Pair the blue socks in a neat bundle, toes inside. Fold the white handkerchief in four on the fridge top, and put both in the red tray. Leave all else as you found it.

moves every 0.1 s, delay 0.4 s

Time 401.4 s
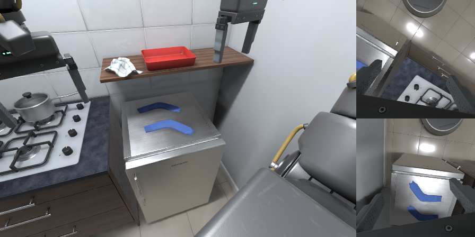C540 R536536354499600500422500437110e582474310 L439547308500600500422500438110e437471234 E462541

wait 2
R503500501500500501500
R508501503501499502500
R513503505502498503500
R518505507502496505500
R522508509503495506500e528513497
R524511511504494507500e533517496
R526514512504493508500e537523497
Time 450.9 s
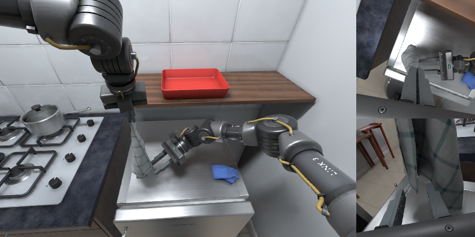C539 R474637337422534447444500583036e572580328 L463579344495598520597500523002e417495297 E496539

hold
hold
hold
hold
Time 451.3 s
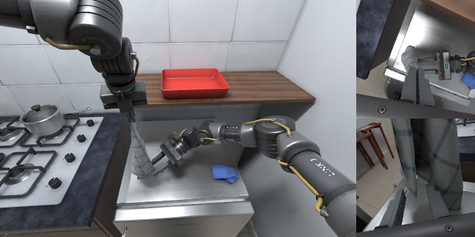C539 R473638336422534448444500583036e571581328 L463579344495598520597500523002e416495297 E496539

hold
hold
hold
hold
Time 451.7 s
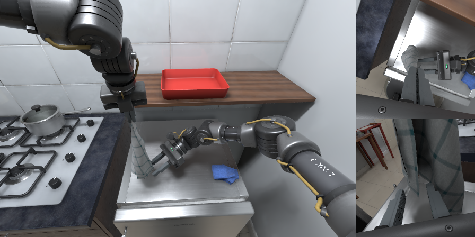C539 R473638336422534448444500583036e571581328 L463579344495598520597500523002e416495297 E496539

hold
hold
hold
hold
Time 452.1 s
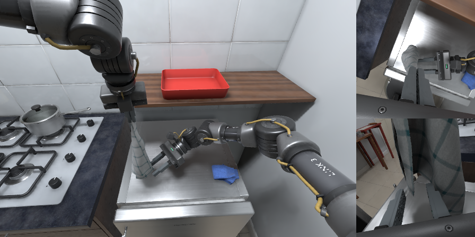C539 R473638336422534448444500583036e572581328 L463579344495598520597500523002e416495297 E496539

hold
hold
hold
hold
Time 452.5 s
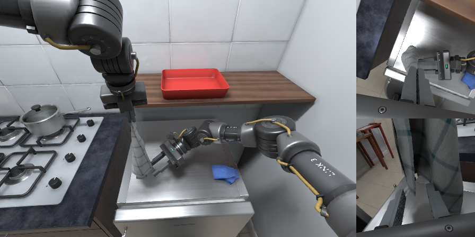C539 R473638336422534448444500583036e572581328 L463579344495598520597500523002e416495297 E496539

hold
hold
hold
hold
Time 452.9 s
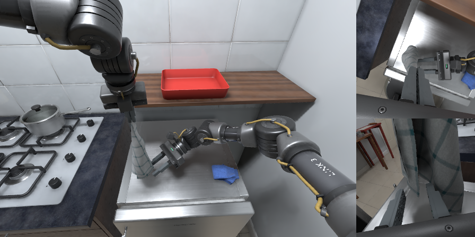C539 R473638336422534448444500583036e572581328 L463579344495598520597500523002e416495297 E496539

hold
hold
R500499500500500500464
hold
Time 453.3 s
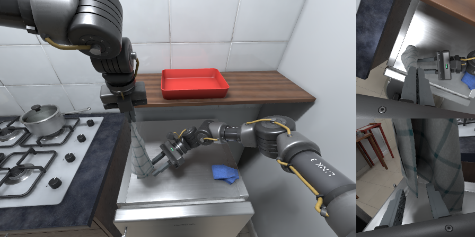C539 R473638336422534448444500583036e571581328 L463579344495598520597500523002e416495297 E496539

hold
hold
hold
hold
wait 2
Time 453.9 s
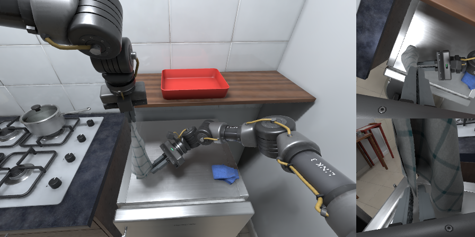C539 R473638336422534448444500583010e572581328 L463579344495598520597500523002e416495297 E496539

hold
hold
hold
hold
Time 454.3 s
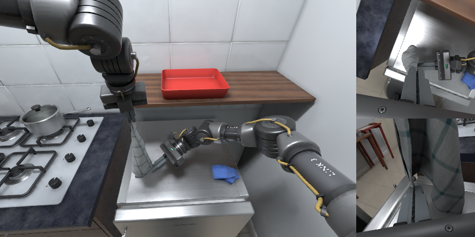C539 R473638336422534448444500583002e572581328 L463579344495598520597500523002e416495297 E496539

hold
hold
hold
hold
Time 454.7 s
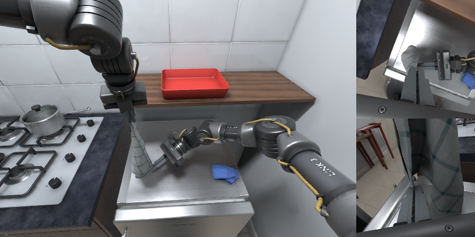C539 R473638336422534448444500583002e572581328 L463579344495598520597500523002e416495297 E496539

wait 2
R500499499500500499500
R504496499501502497500 L500501498501504500500
R509490498503504494500 L500502497502509499500
R517481497504507489500 L500504494504517499500
R524474496506509484500 L500506491506523499500
R529469496507511481500 L500508488507527499500
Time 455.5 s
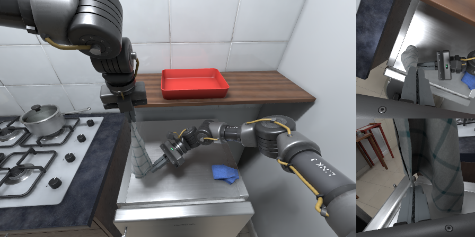C539 R473638336422534448444500583002e572580328 L463579344495598520597500523002e416495297 E496539

R531468495508512480500 L500508488508529499500
R533468495508513479500 L500509488508530499500e472506493
R534469494508513478500 L501508488508530499500
R535469494508514477500e509440491 L501508488508530499500
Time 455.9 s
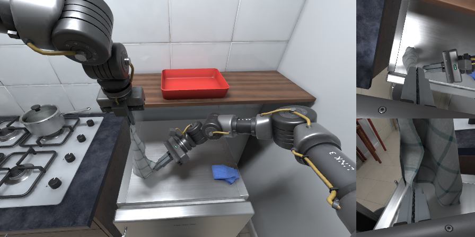C539 R479631335423548457453503588002e583570329 L463581342501597526600499502002e410496296 E496539

R536469494508514476500e502437489 L501509487508530499500
R536469495508514476500 L500508487507530499500
R536470495508514476500 L500508487507531499500
R534471495508514477500 L501508487508531499500
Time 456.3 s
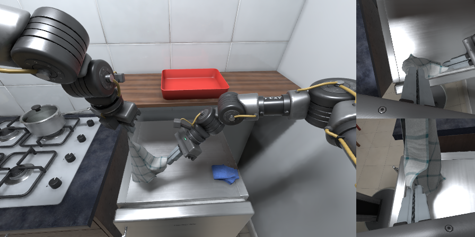C539 R490620333433570475468503595002e594549327 L464584338512594533594500466002e400498294 E496539

R532473495508514478500 L501509486508530499500
R530474495507513479500 L501508486508529499500e475519493
R527476495506512480500 L500508487507527499500
R521481496505509484500 L500506490505521499500
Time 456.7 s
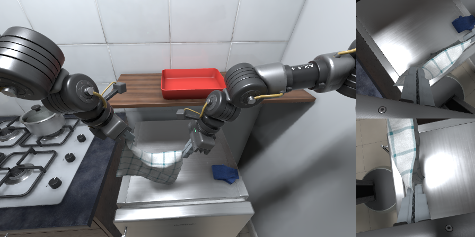C539 R505607331456590496488499599002e594524322 L464587333528590534572504430002e387505292 E496539

R513488498503506489500 L500504493503514500500
R507495499501504494500 L501502497502508500500
L501501500
R502500500
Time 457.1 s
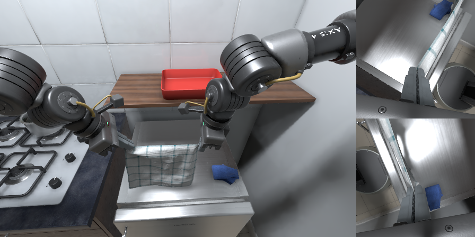C539 R520595329488598514507487599002e586506315 L465591326544585529533514407002e377514289 E496539

hold
hold
hold
hold
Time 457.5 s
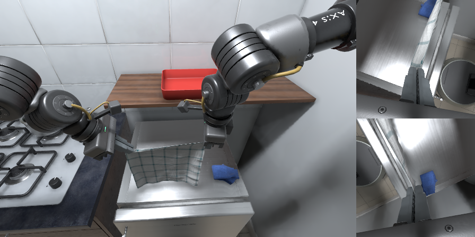C539 R523592329499598518511483598002e581500313 L465592325549584525520517404002e374517288 E496539

hold
hold
hold
hold
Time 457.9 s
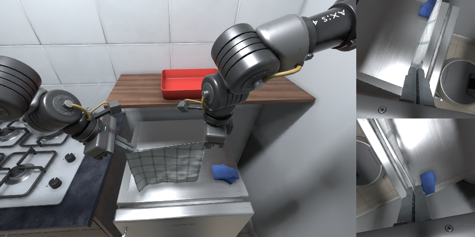C539 R523592329499598518511483598002e581500313 L465592325549584525520517404002e374517288 E496539

hold
hold
hold
hold
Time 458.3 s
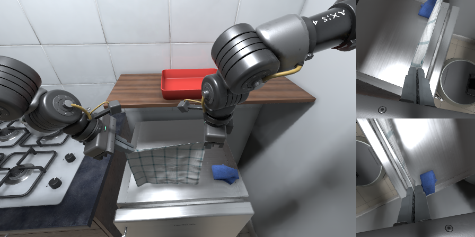C539 R523592329499598518511483598002e581500313 L465592325549584525520517404002e374517288 E496539

hold
hold
hold
hold
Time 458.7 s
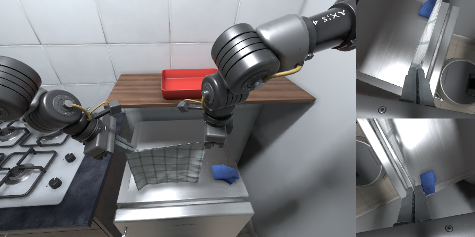C539 R523592329499598518511483598002e581500313 L465592325549584525520517404002e374517288 E496539

hold
hold
hold
hold
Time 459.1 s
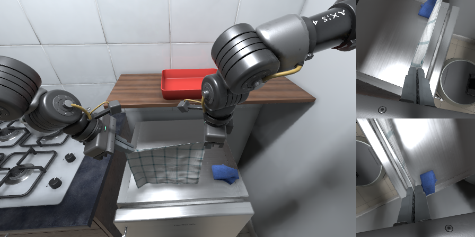C539 R523592329499598518511483598002e581500313 L465592325549584525520517404002e374517288 E496539

hold
hold
hold
hold
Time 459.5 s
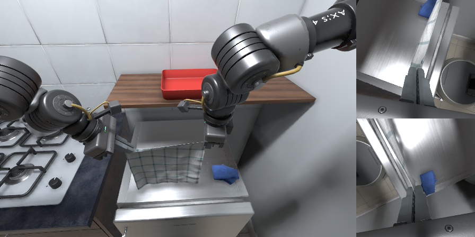C539 R523592329499598518511483598002e581500313 L465592325549584525520517404002e374517288 E496539

hold
hold
hold
hold
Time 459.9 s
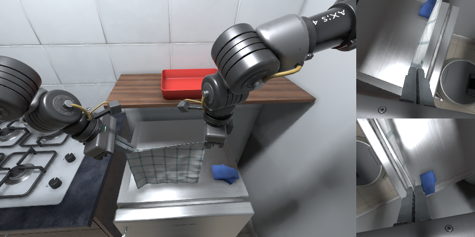C539 R523592329499598518511483598002e581500313 L465592325549584525520517404002e374517288 E496539

R500507500 L499506500
R500515501e497507505 L499514500
R500525507501500500500e494514510 L499525503
R499533515503500500500e493521515 L498534507501499501500
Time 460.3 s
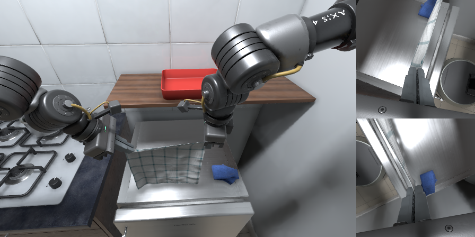C539 R523592329499598518511483598002e581500313 L465592325549584525520517404002e374517288 E496539

R498539525505500500500e492528519 L498540517503499501500
R498541533506500500500e491531519 L497542526505499501500
R498541537507500501500 L497542532507500501500
R498540538508500501500 L496541535508500501500
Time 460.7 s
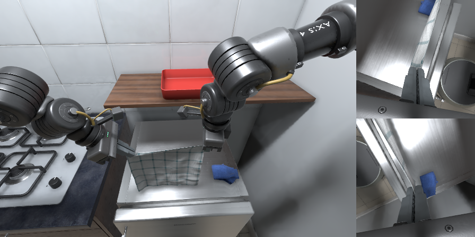C539 R523599331499598519511482598002e580503315 L465599325549584525520518404002e374520291 E496539

R499540539509500501500 L497541536509499501500e505534513
R498540539510500500500 L497540537510499501500e505534511
R499540539512500500500 L496540538511499501500e506536510
R498540539513499501500 L496539539512499501500
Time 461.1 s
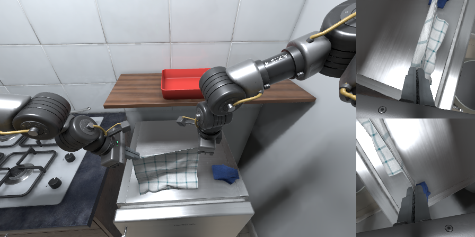C539 R522615343498596526511474596002e576515322 L464615336548582531520525405002e376533296 E496539

R498539539514499501500 L496539539514500501500
R499538539514500501500e496543508 L496538539515500501500
R499535539514500501500e500545506 L496535539515499501500
R499531538514500501500e501543504 L496530538515499501500
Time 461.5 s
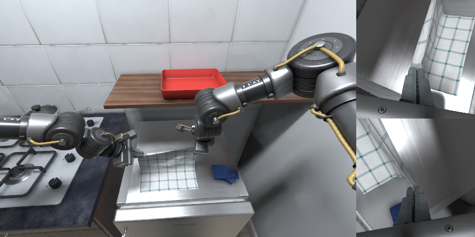C539 R521631359498592540511461591002e572529328 L463632351547577542520537409002e377547301 E496539

R499526536514500501500e503541503 L497524535514499501500
R500521532513500501500e504536500 L497520532513499501500
R500515524510500500500e501526500 L498514525510499501500
R501510517507500500500 L498508518508499501500
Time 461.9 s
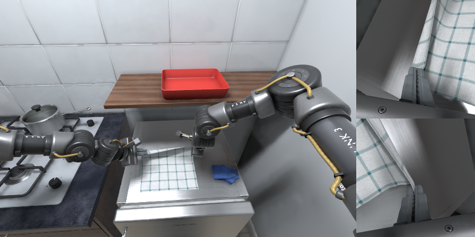C539 R520646375496583556512445583002e571546331 L462646367546568557519555418002e380564303 E496539

R501506509504500500500 L498504509
hold
hold
hold
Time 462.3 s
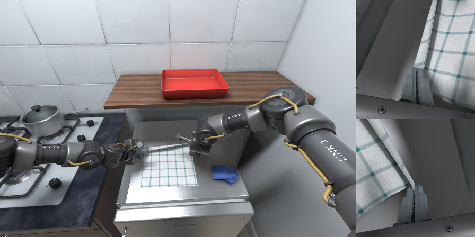C539 R519653386495574567512433574002e571559331 L461653378545559567519567428002e385574304 E496539

R501496497 L500496497499500500500
R501491492499501500500 L500491493498500500500
R502483483497501500500 L500483486497499500500
R502478475495500499500 L500477479496499500500
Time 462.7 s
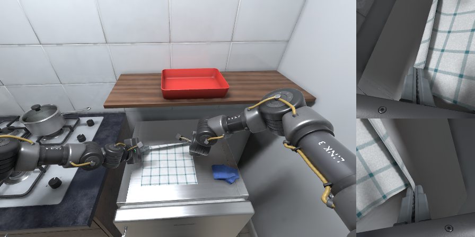C539 R519653388495572569512432572002e571561332 L461654380545557568519569430002e386576305 E496539

R503478467494500499500 L501477472494500500500
R503481463493500499500 L501480468493500500500
R503490460493501499500 L501490465492500500500e490483495
R503500458492501499500 L501500463492500500500e492490495
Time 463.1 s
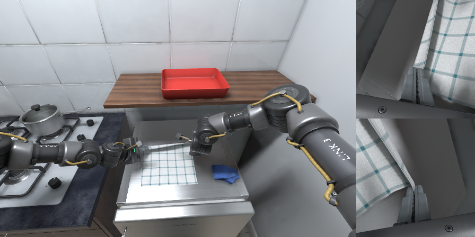C539 R519649383495574567513434574002e572558331 L461649375545559567519566428002e384573304 E496539

R502511460492500499500 L501512465492500500500e494498496
R502518464493500499500 L501519468493499499500
R502523468494500499500 L501522473494499500500
R501523474495500500500 L500522477495500500500
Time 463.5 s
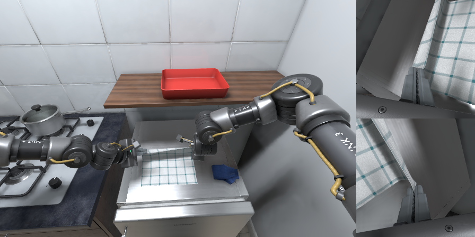C539 R520643368496580560512441580002e574551332 L462643363546565560519559422002e378566302 E496539

R501518481496500500500 L500517483496500500500
R501512487 L500512489
R501506494 L499506495
L499503498499500500500
